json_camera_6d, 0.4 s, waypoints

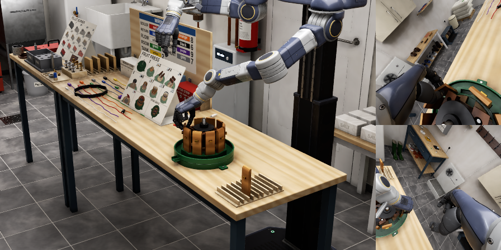R -70 -294 2216, 1 93 37, -45 34 -83, 28, tips 15 17 125, 15 77 125, 6 44 74, -10 40 66, -21 39 60. L -13 3 2259, -3 92 40, 100 4 -2, 8, tips 15 -35 125, 24 -59 126, 7 -59 125, -10 -42 56, -22 -42 51. Base. Camera 979, -1 -93 -37
{"right": {"position": [-0.070, -0.294, 2.216], "rotation": [0.893, 0.160, -0.421, -0.450, 0.336, -0.827], "gripper": 0.028, "thumb": [0.015, 0.017, 0.125], "index": [0.015, 0.077, 0.125], "middle": [0.006, 0.044, 0.074], "ring": [-0.010, 0.040, 0.066], "little": [-0.021, 0.039, 0.060]}, "left": {"position": [-0.013, 0.003, 2.259], "rotation": [0.032, -0.397, 0.917, 0.999, 0.037, -0.018], "gripper": 0.008, "thumb": [0.015, -0.035, 0.125], "index": [0.024, -0.059, 0.126], "middle": [0.007, -0.059, 0.125], "ring": [-0.010, -0.042, 0.056], "little": [-0.022, -0.042, 0.051]}, "base": [0.000, 0.000, 0.000]}

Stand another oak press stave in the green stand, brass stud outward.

{"right": {"position": [-0.070, -0.294, 2.216], "rotation": [0.893, 0.161, -0.420, -0.450, 0.337, -0.827], "gripper": 0.028, "thumb": [0.015, 0.017, 0.125], "index": [0.014, 0.076, 0.125], "middle": [0.006, 0.043, 0.075], "ring": [-0.010, 0.040, 0.066], "little": [-0.021, 0.039, 0.060]}, "left": {"position": [-0.013, 0.003, 2.259], "rotation": [0.032, -0.397, 0.917, 0.999, 0.038, -0.019], "gripper": 0.017, "thumb": [0.015, -0.031, 0.125], "index": [0.024, -0.063, 0.126], "middle": [0.007, -0.063, 0.125], "ring": [-0.011, -0.042, 0.056], "little": [-0.021, -0.042, 0.051]}, "base": [0.000, 0.000, 0.000]}
